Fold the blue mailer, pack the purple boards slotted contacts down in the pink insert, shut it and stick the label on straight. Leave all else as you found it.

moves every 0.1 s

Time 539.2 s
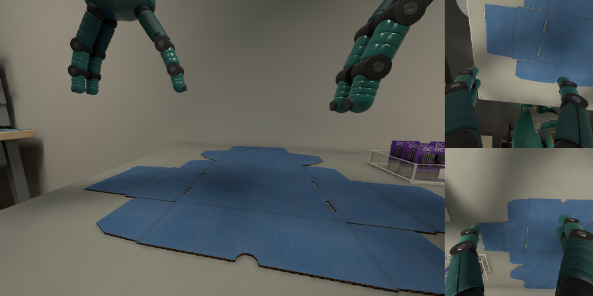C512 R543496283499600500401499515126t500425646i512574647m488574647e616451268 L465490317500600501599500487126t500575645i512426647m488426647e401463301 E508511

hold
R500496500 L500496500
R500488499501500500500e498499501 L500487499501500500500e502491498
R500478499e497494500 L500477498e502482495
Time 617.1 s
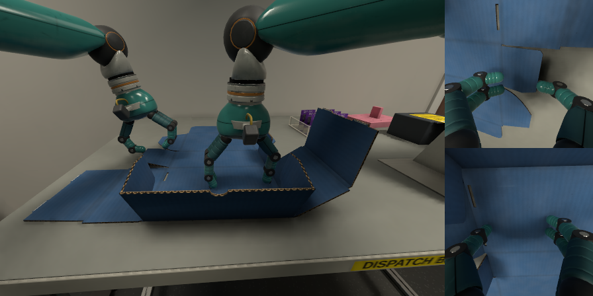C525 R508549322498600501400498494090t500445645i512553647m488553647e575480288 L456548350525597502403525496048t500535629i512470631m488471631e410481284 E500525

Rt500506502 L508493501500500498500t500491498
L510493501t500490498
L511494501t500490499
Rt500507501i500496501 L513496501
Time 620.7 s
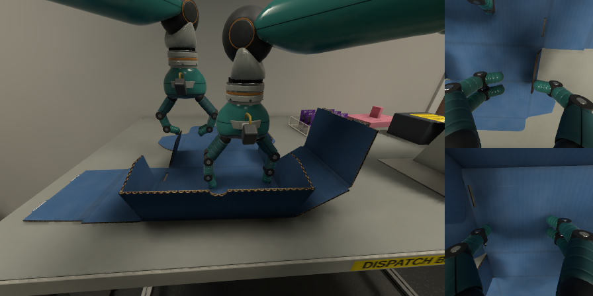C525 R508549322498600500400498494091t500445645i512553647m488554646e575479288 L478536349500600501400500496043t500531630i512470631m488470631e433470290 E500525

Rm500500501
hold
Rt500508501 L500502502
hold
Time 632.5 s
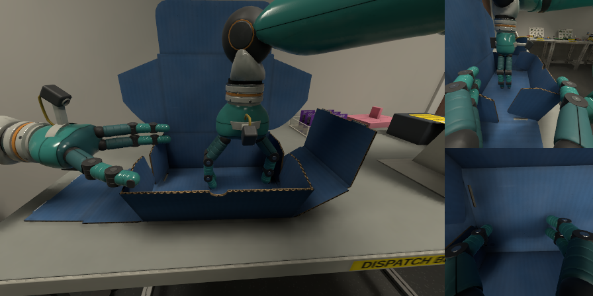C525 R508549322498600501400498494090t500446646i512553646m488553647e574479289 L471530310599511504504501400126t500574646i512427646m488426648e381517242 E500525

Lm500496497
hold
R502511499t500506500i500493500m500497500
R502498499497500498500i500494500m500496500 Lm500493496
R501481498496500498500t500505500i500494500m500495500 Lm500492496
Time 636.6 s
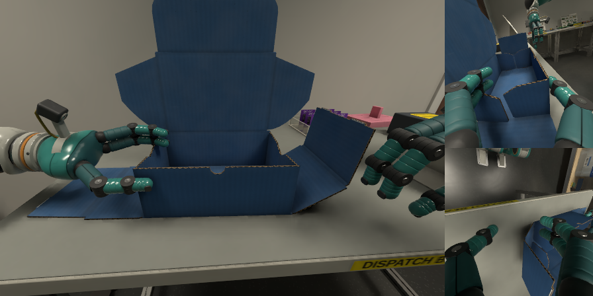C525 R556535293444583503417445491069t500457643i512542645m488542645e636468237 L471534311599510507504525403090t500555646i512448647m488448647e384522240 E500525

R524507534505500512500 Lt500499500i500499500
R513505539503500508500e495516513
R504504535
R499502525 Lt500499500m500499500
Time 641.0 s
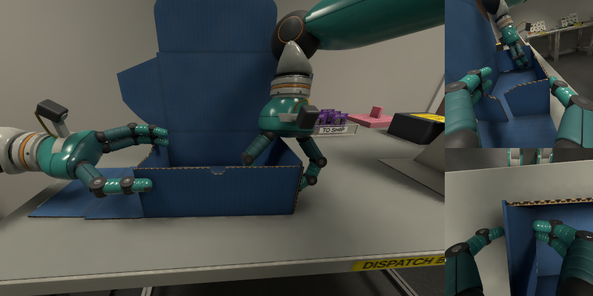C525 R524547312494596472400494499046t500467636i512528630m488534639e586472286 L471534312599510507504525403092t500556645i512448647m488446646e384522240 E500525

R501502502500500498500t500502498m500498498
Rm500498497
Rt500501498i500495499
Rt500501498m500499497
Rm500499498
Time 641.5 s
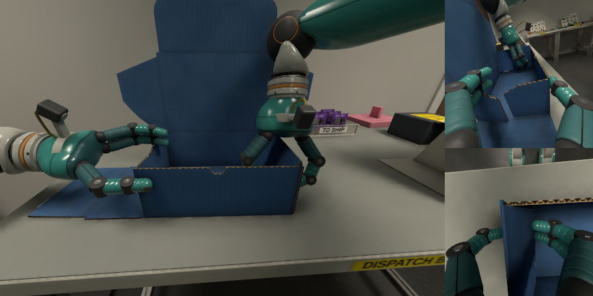C525 R524547312497596472400497498042t500470632i512526630m488531635e585472286 L471534312599510507504525403092t500556645i512448647m488446646e384522240 E500525

Rt500502497i500492499m500496494
Rt500503496
hold
Rt500503498i500491498m500498498
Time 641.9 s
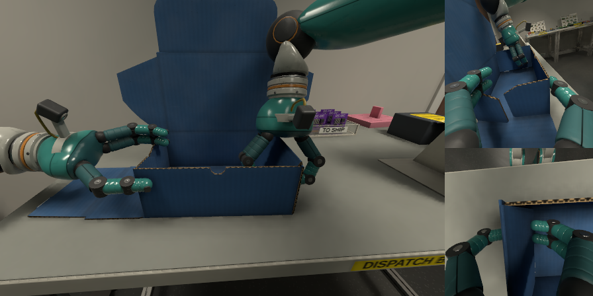C525 R524547312497596473400497498036t500473629i512525630m488528630e585472286 L471534312599510507504525403092t500556645i512448647m488446646e384522240 E500525

Rt500503499i500491498m500498499
Rt500503500i500490498m500497500
Rt500503500i500490498m500497500
Rt500503499i500489497m500497499
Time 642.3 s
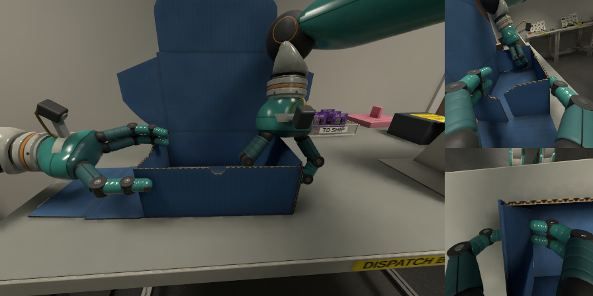C525 R524547312497596473400497498030t500476628i512523631m488525629e585472286 L471534312599510507504525403092t500556645i512448647m488446646e384522240 E500525

Rt500504499i500488496m500496499
Rt500504499i500488496m500496499
R503502501t500505499i500488496m500496500
Rt500505498i500487495m500495499
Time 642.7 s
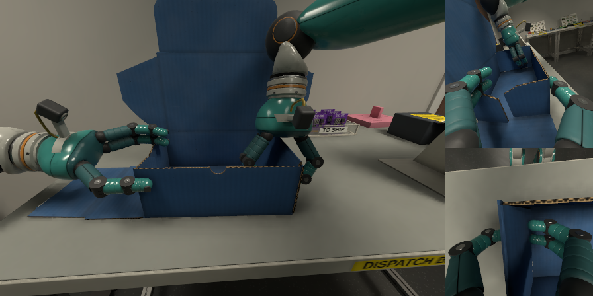C525 R524547312497596473400497498026t500479627i512521631m488523629e585472286 L471534311599510507504525403092t500556645i512448647m488446646e384522240 E500525

Rt500506498i500486495m500495499
Rt500506498i500486494m500494498
Rt500507498i500486494m500494498
Rt500508497i500485493m500494498
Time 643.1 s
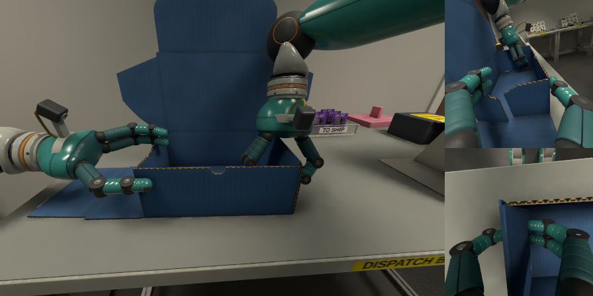C525 R524547312497596473400497498023t500480627i512519632m488521629e585472286 L471534311599510507504525403092t500556645i512448647m488446646e384522240 E500525

Rt500508497i500485493m500494498
Rt500509497i500484493m500493498
R501501501t500509497m500493498
Rt500510497i500484492
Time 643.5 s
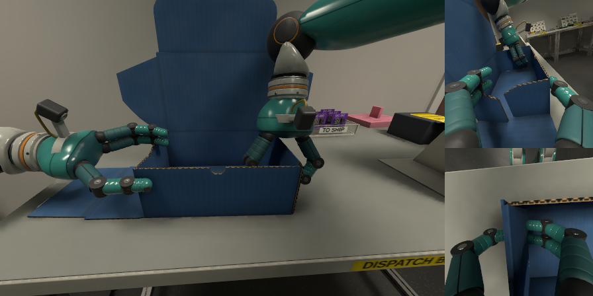C525 R525547312497596473400497498018t500482627i512516632m488518629e585472286 L471534311599510507504525403092t500556645i512448647m488446646e384522240 E500525

Rt500510496i500483491m500493497
Rt500511495i500482490m500492496
hold
Rt500512495i500482490m500491497
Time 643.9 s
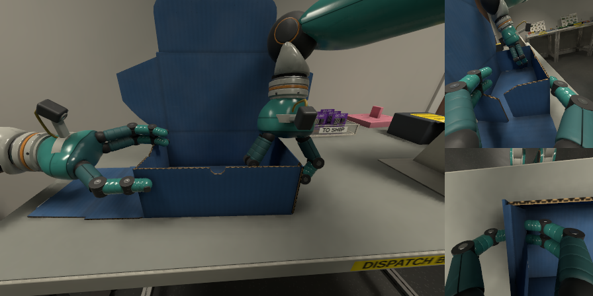C525 R525547312497596473400497498016t500483627i512515632m488516629e585472286 L471534311599510507504525403092t500556645i512448647m488446646e384522240 E500525

hold
Rt500513494i500482489m500491496
hold
hold
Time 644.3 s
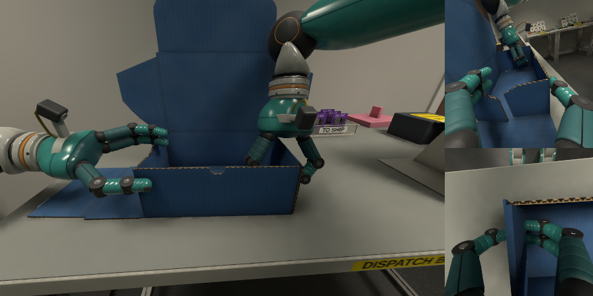C525 R525547312497596473400497499014t500483627i512514633m488515629e585472286 L471534311599510507504525403092t500556645i512448647m488446646e384522240 E500525

R500504503500499499500
R501508505500498497500
R501510505
R501512505t500511496i500484490m500495497
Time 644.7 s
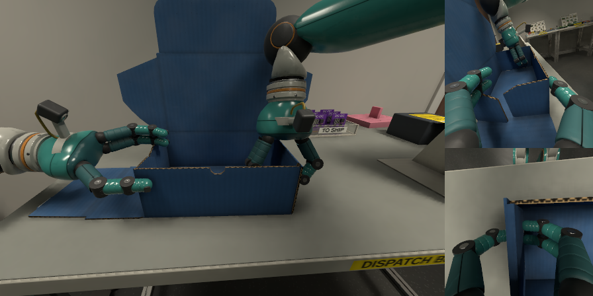C525 R526548312500596473400500497010t500485626i512512631m488512628e584472287 L470534312599510507504525403092t500556645i512448647m488445646e384522241 E500525

R500513505
R500513504
R500513504i500487495m500497499
R500512503
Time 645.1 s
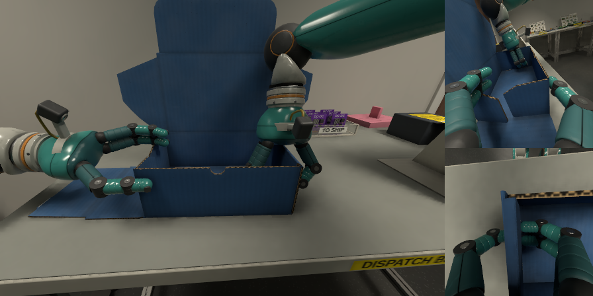C525 R526551313500596473400499497006t500486626i512509628m488509626e583474287 L471534312599510507504525403092t500556645i512448647m488445646e384522240 E500525

Rt500512495i500487496m500496500
hold
hold
Ri500487494m500496498
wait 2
R499512502
R499514502
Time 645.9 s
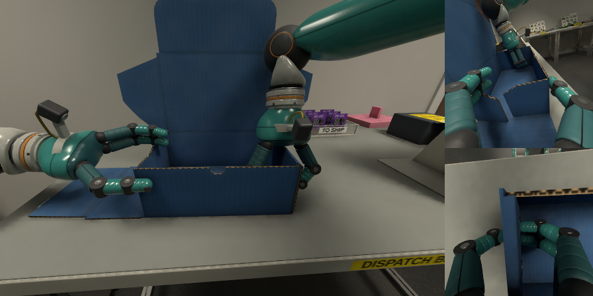C525 R526551313500596473400500497005t500486626i512508629m488508626e583474287 L470534312599510507504525403092t500556645i512448647m488445646e384522241 E500525

R500516502
R500518502
R500518501
R500518501 Lm500503500
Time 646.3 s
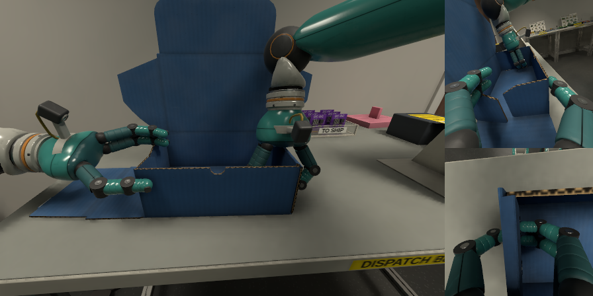C525 R526551313500597475400499497005t500486626i512508629m488508626e583474287 L470534312599510507504525403092t500555645i512448647m488445646e384522241 E500525

hold
hold
hold
Rt500510496i500489496m500498500 L498506504t500501501i500498500m500501501
Rt500509497i500490497m500500501 L498503505t500506501i500493500m500496501
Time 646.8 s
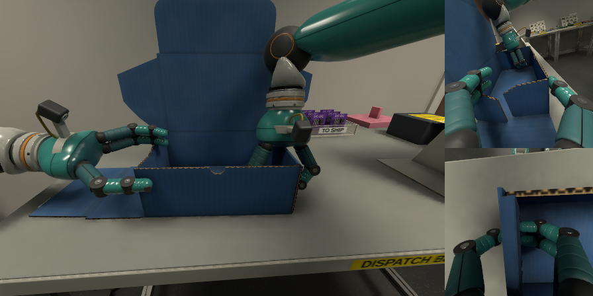C525 R526551314500597475400499497005t500486626i512508629m488508626e584474287 L470534312599511507504525403093t500556646i512447647m488445646e384522241 E500525

Rt500507497i500491497 L498502506t500509501i500487500m500491501
Rt500507498m500501501 L498502507t500511499i500487499m500489500
Rt500506498i500492497 L499503506497501500500t500509499m500489499
Rm500501501 L499504505m500491499e501497504
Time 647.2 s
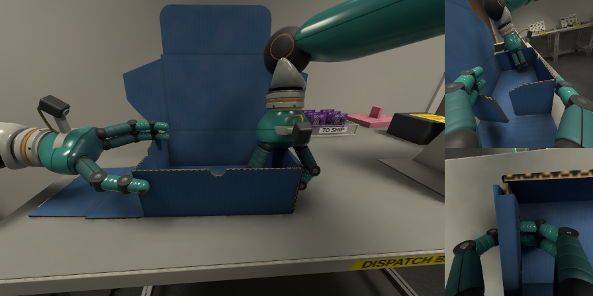C525 R526552314500597475400500497005t500486626i512508630m488509627e584474287 L470533313599511506503524403117t500568645i512433647m488434647e384521242 E500525

Rt500506499 L499506505t500502500m500494499e501498503
Rm500501501 L499507505497500499500i500499500m500496499e502500503
R500516500t500505499i500493497 L500509504m500498500e503502502
R500517500 L500510504e503503500
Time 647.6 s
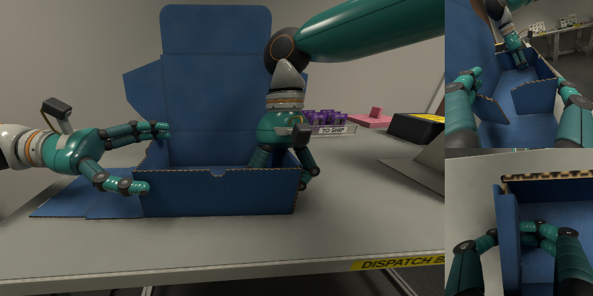C525 R526552314500597476400500497006t500486627i512507630m488510628e584474287 L470534314599510506503525403121t500569646i512432646m488429646e385521243 E500525

R500518500 L499510503
R500519500 Lm500502500
Lm500503501
L500509503m500503501
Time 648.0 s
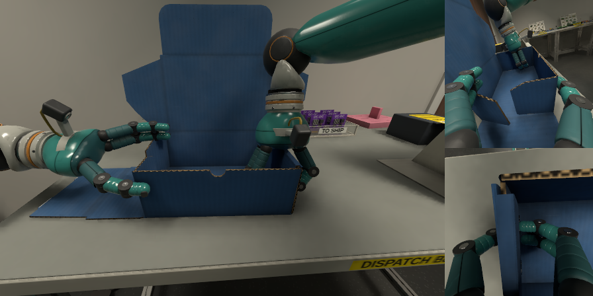C525 R525552314500597476400500497006t500485627i512507629m488510628e583475287 L470534314599510506503526403121t500569646i512432646m488430646e385521243 E500525

Lm500503501
hold
Lm500503500
hold
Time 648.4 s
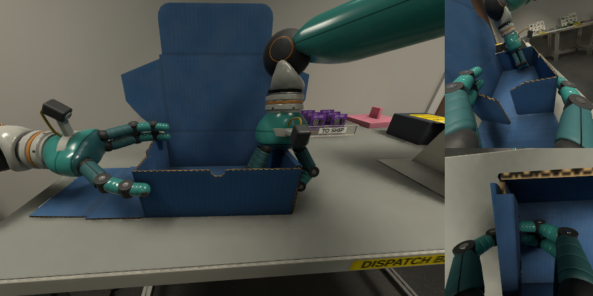C525 R525552314500597477400500497006t500485627i512507629m488510628e583475287 L470534314599510506503526404120t500569646i512432646m488432647e385521243 E500525

Lm500502500
hold
hold
Lm500501501
R501514500t500509496i500491496m500498498
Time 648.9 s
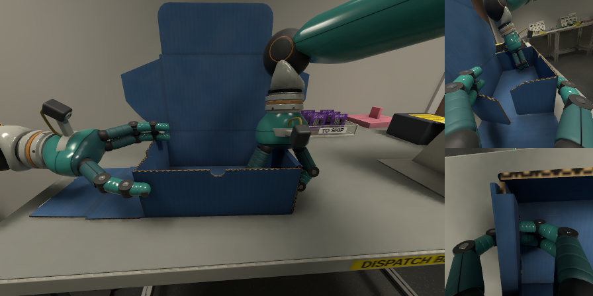C525 R525552314500597477400500497006t500485627i512507629m488510628e583475287 L470534314599510506503526404119t500569646i512432646m488433646e385521243 E500525

R502507500t500513494i500488494m500495497e496502501
R502501500t500507497i500493497m500497499 L499506503
R502494500t500500499i500499499m500501501 L499500501
R502490500t500498500i500500499m500502501 L498494498
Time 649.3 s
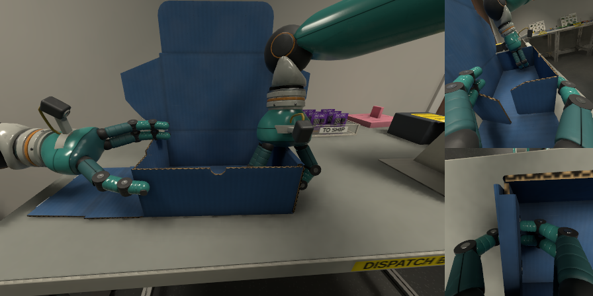C525 R526551313501597475400500497005t500486628i512508631m488509627e584473286 L470533314599510506503525403119t500569646i512432646m488434647e384520242 E500525

R502489500t500497499i500501498m500503500 L496488496m500499500
R501493499t500496500i500502499m500504500 L489484496t500495500i500506500m500504500
Rt500495500i500503499m500505500 L476485498
Rt500489501i500514500m500513502 L466490499t500489500i500512500m500510499
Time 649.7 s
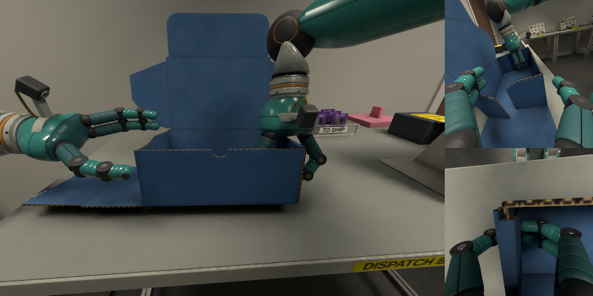C525 R526547313500596473400500497012t500482627i512510630m488512628e584471286 L466527312599511506503523403114t500566646i512435647m488435647e380517240 E500525

Rt500489502i500518500m500514502 L459497499t500490500i500505500m500509499
R500503499i500515501 L465502498i500505500m500503500e495501490
Rt500497502m500506501 L482503499t500499500m500501500e500505494
Rm500503501 Lt500496502i500510501m500508501
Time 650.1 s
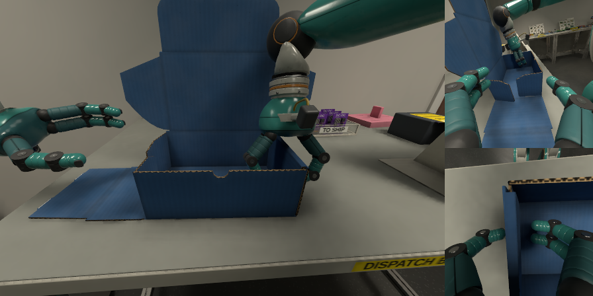C525 R527547313500596473400500497039t500471629i512527630m488526630e585471286 L451525312599510506503522402096t500556646i512443646m488443647e377515236 E500525

Lt500500499i500502500m500503500
Rt500500499 L501503500500500500500t500497500i500504500m500503500
Rt500500499 Lt500487499i500509500m500509500
Lt500501500i500498500m500498500
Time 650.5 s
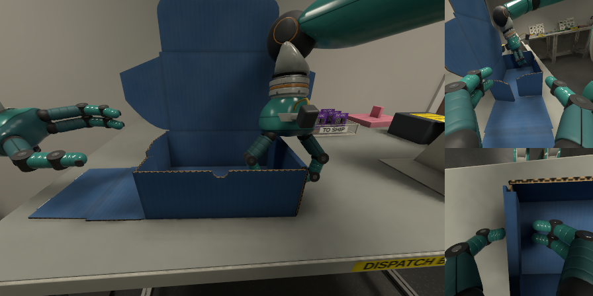C525 R527547313500596473400500497039t500471629i512528631m488527631e585471286 L451525312599510506503522403085t500552646i512450647m488449647e377515236 E500525

R500502500
hold
L500502499t500503499
L500502498
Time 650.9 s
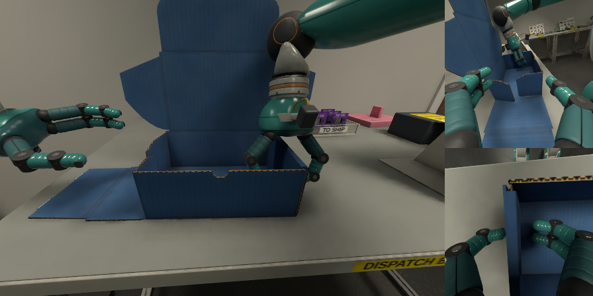C525 R526547313500596473400500497039t500471629i512528631m488527631e584471286 L451525311599510506503522403092t500555646i512446647m488446647e377516236 E500525

hold
hold
hold
R500501501502500500500t500494502i500507504m500508504 L503504500494498500500t500507501i500493500m500493500
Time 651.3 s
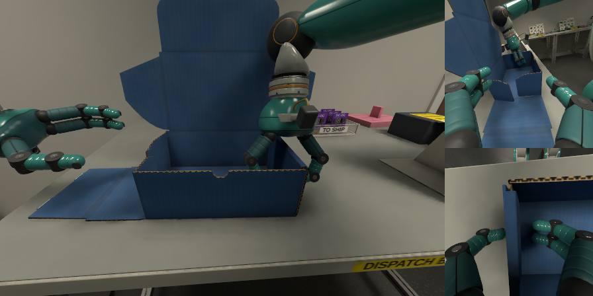C525 R526547313500596473400500497040t500471629i512528631m488528631e584471286 L451525311599510506504521402093t500556645i512446647m488446647e377516236 E500525

R499500502505500500500t500491510i500516516m500516516 L507506499488497500500t500514501i500485500m500485500
R500500502506500500500t500478516i500522515m500522515 L508506498486496501500
R500500502506500500500t500481513 L507507499486496501500t500508499m500492499
R500500503506500500500m500508503 L507507499487496500500
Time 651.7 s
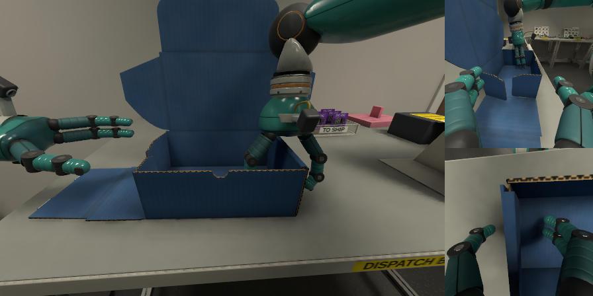C525 R526547314500598481400500497080t500452644i512549646m488549646e586470285 L454527311599513509509503400120t500569646i512432647m488432647e376515235 E500525

R500500503506500500500 L508506499487496500500
R500500503506501500500m500501500 L508505499486496501500
R500500503506500500500 L508506499486496501500
R500500502506500501500 L508506499487496501500
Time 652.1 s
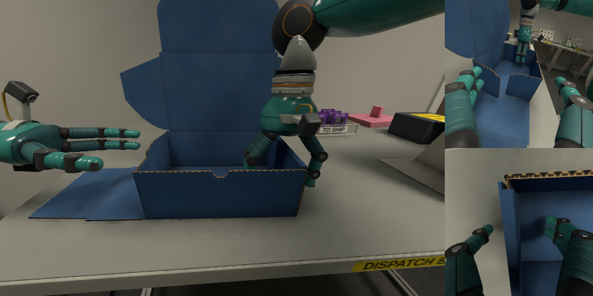C525 R526546316500600492400500497087t500447646i512551646m488551647e588468285 L458530310598516513516480403122t500570645i512431647m488431647e375513234 E500525

R500500502505500501500 L507506499487496501500
R500500503506500500500e502494499 L507505499486496500500e496492502
R500501503506500500500 L508506499486496500500
R499505502 L508505499487496501500
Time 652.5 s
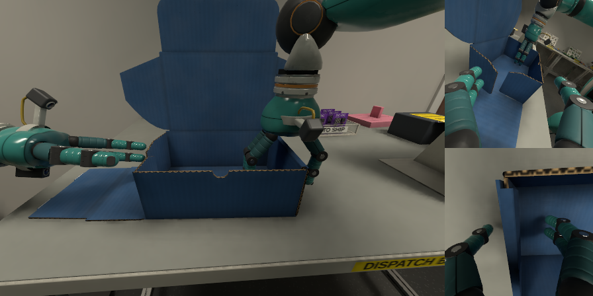C525 R526546317500600500400500497087t500447646i512551646m488551647e590466284 L462532310597519515522461411122t500570645i512431647m488431646e374511235 E500525

R499510502 L509505498488496501500
R500513501 L513504497493498500500
R500512500 L518502496
R501511499 L520501497
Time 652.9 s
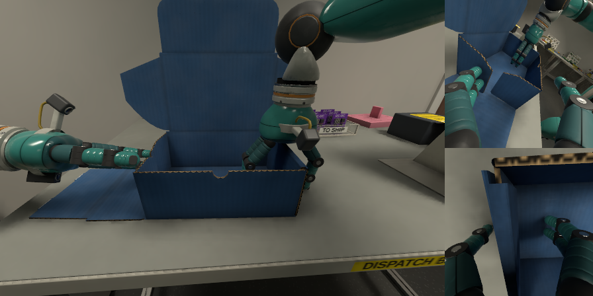C525 R526549318498600500400498497086t500447646i512550646m488550646e590468284 L468534309596521516525453415122t500570645i512431647m488431646e374510236 E500525

Ri500502501 L519501499
Rm500502501 L518500502
L517500505
Ri500502501 L516500508i500501500
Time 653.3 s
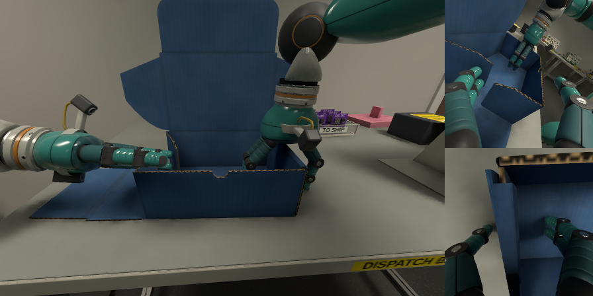C525 R526549318496600500400496497086t500447646i512550646m488551646e591469284 L476534310596521517525453415122t500570645i512431647m488431646e377512240 E500525

Ri500503501m500502501 L514500510500500501500
L512500511
Rm500503501 L510500512
L508500512
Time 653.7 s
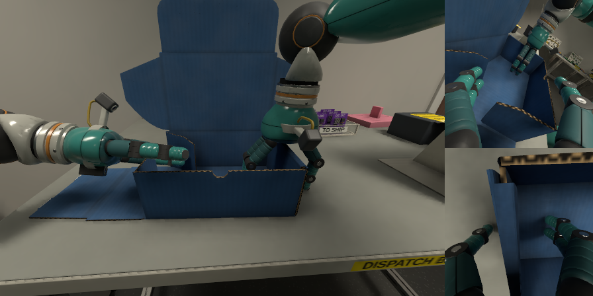C525 R526549318496600500400496497086t500447646i512551646m488551646e591469284 L480534314596522517525453415122t500571645i512432647m488431646e381513245 E500525

L507500512
Ri500503501m500503501 L505500512
L502500510
L497499500e497496500
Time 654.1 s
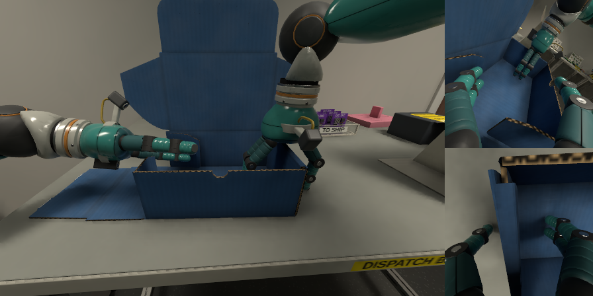C525 R526549318496600500400496497086t500447646i512551646m488551646e591469284 L482534318596522517525453415122t500571645i512433647m488431646e384514249 E500525

Ri500504501m500503501 L492499489e489494490
L484498482i500498499
L477495481
Rm500503501 L471494486
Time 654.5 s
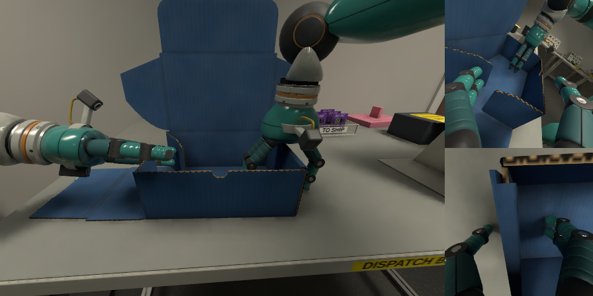C525 R526549318496600500400496497087t500448646i512551647m488551647e591469284 L475532310596522517525454415122t500571645i512431646m488431646e377511242 E500525

Ri500504501 L468494493t500495500i500504500m500505500
L475495498t500487500i500513500m500512500
L485497501i500513500m500512500
L488497502t500491500i500512500m500512500
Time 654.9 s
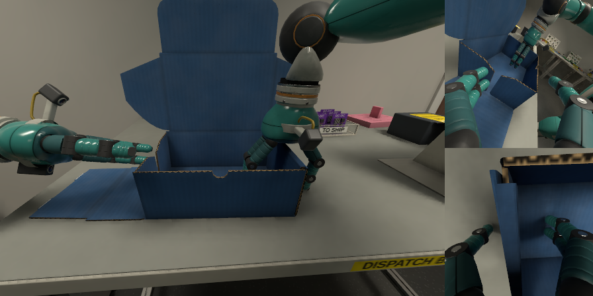C525 R526549318496600500400496497086t500448646i512551647m488551647e591469284 L466531309596522517525454415102t500560645i512441646m488441647e373508236 E500525

L487495503500501500500t500495500i500513500m500512500
L486495503503504502500t500495500i500513499m500512500
Ri500505500m500504500 L487496503507507503500t500495500i500513494m500512495
L492497503505506502500t500493500i500512490m500512490
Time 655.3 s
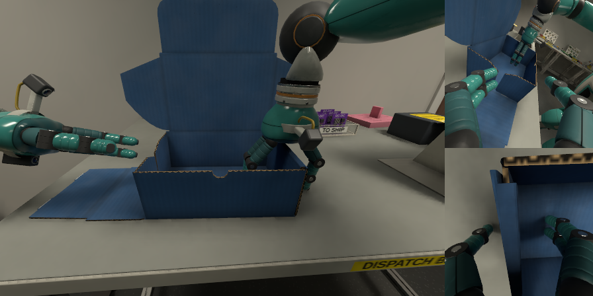C525 R526549318496600500400496497087t500448646i512551647m488551647e591469284 L459528310596524511521460411077t500553645i512459643m488458644e372506236 E500525

Lt500491500i500505493m500506493
Lt500490496i500503494m500504493
Lt500490492i500501498
Lt500492492i500500499m500500499
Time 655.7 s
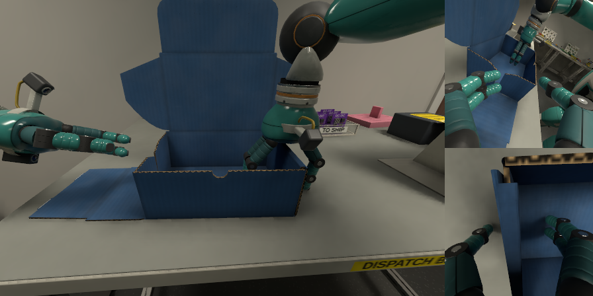C525 R526549318496600500400496497087t500448646i512552647m488552647e591469284 L459528310596524510520460411059t500540640i512464636m488464636e372506237 E500525

Lt500494500i500504499m500504499
L500500501t500502501i500500499m500500499
L499499502t500499496m500500499
Lt500496497i500502500m500502500
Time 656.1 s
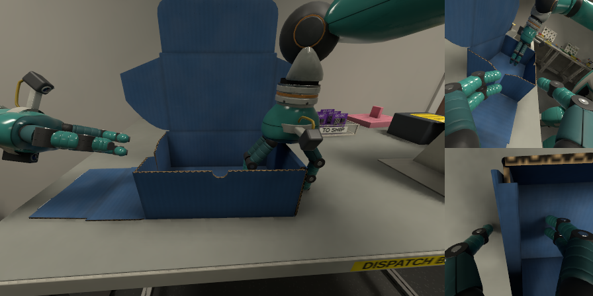C525 R526549318496600500400496497087t500448646i512552647m488552647e591469284 L459528310596524510520460411055t500537637i512465635m488465635e372506237 E500525

Rm500503500 Lt500499497i500499501m500499501
Lt500500498
Li500498500
Ri500504500 L497499502503503502500m500499500
L491497503508508505500e500491510
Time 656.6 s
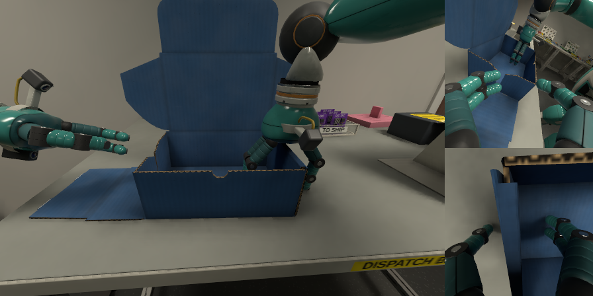C525 R526549318496600500400496497087t500448646i512552647m488552647e591469284 L459528310596525509519462410055t500536635i512464636m488465636e372505238 E500525

L487496504511512506500e502489514
L487497505511513507500
L487497506511513507500
L487498505511513507500
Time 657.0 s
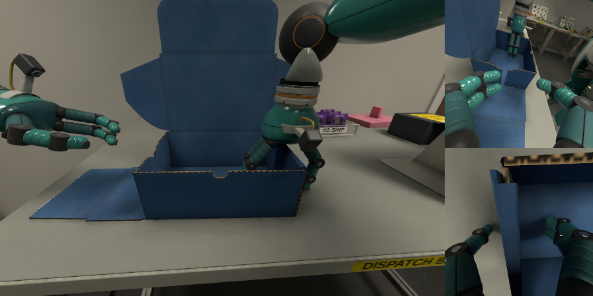C525 R526550318496600500400496497087t500448646i512552646m488552646e591469284 L453526311594534496504479402055t500536635i512464635m488464636e374501244 E500525

L488497506512513507500
L488497507512513507500
L487498507511513507500
L487498507511513507500
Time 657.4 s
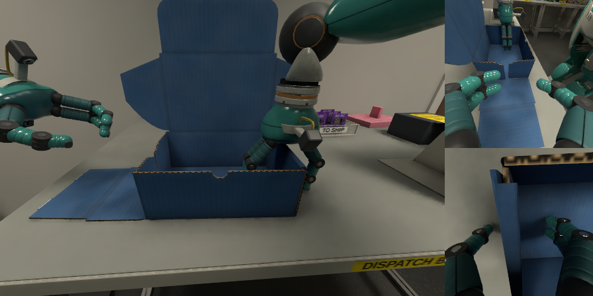C525 R526549318496600500400496497087t500448646i512552646m488552646e591469284 L446525314587547484483498402055t500536635i512464635m488464636e376498251 E500525

L488498507512513507500
L488499507512513507500
L487501507511513507500
L487502507511513507500
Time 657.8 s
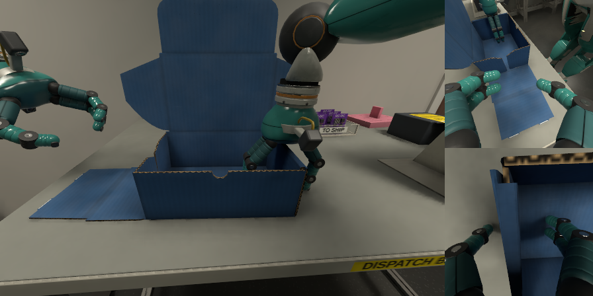C525 R526550318496600500400496497087t500448646i512552646m488552646e591469284 L440525316577559477463512408055t500536635i512464635m488464636e380494257 E500525

L488503506511513507500
L488504505512513507500
L488506504512513507500
Rm500502501 L489507504511513507500
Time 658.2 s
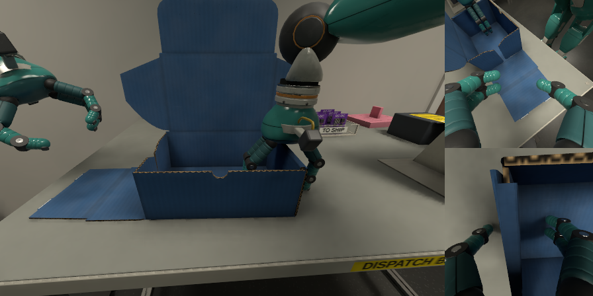C525 R526550318496600500400496497087t500448646i512552646m488552646e591469284 L435527318565571474444522421055t500536635i512464635m488464636e382491261 E500525

L489508504511513507500
L490509503512513507500
L490510502512512507500
L491510502511512507500
